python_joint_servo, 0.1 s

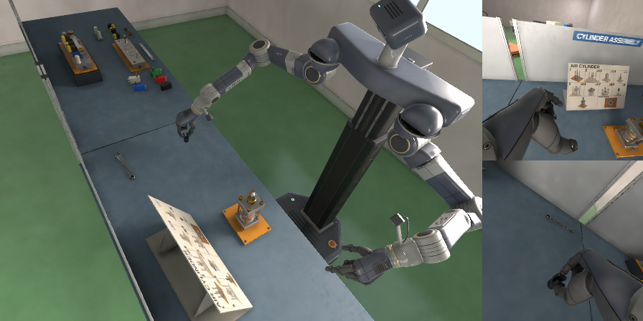R joints 76 74 -108 74 59 -34 32, 528 -483 74, 0 0 -100, 96 -28 0, 5, tips 16 31 124, 17 59 125, 6 44 64, -9 40 57, -21 40 52. L joints 92 70 -77 96 100 -58 21, 484 354 294, 14 -65 -74, -98 -21 0, 49, tips 15 -3 124, 15 -91 126, 7 -43 74, -10 -40 66, -21 -39 60. Torso joints 643. Base. Camera 998 441 1122, -44 -48 -76, -82 57 11
right.servo_j([1.321, 1.300, -1.893, 1.283, 1.034, -0.600, 0.558])
right.gripper.move(0.005)
right.move_thumb(0.016, 0.031, 0.124)
right.move_index(0.017, 0.059, 0.125)
right.move_middle(0.006, 0.044, 0.064)
right.move_ring(-0.009, 0.040, 0.057)
right.move_little(-0.021, 0.040, 0.052)
left.servo_j([1.611, 1.227, -1.341, 1.676, 1.739, -1.018, 0.369])
left.gripper.move(0.049)
left.move_thumb(0.015, -0.003, 0.124)
left.move_index(0.015, -0.091, 0.126)
left.move_middle(0.007, -0.043, 0.074)
left.move_ring(-0.010, -0.040, 0.066)
left.move_little(-0.021, -0.039, 0.060)
torso.move(0.643)
base.move(0.000, 0.000, 0.000)

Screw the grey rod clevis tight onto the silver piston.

right.servo_j([1.321, 1.352, -1.899, 1.418, 1.052, -0.623, 0.555])
right.gripper.move(0.000)
right.move_thumb(0.017, 0.047, 0.119)
right.move_index(0.019, 0.044, 0.119)
right.move_middle(0.006, 0.045, 0.063)
right.move_ring(-0.010, 0.041, 0.057)
right.move_little(-0.021, 0.040, 0.051)
left.servo_j([1.628, 1.161, -1.438, 1.819, 1.594, -0.886, 0.564])
left.gripper.move(0.036)
left.move_thumb(0.015, -0.017, 0.124)
left.move_index(0.015, -0.084, 0.125)
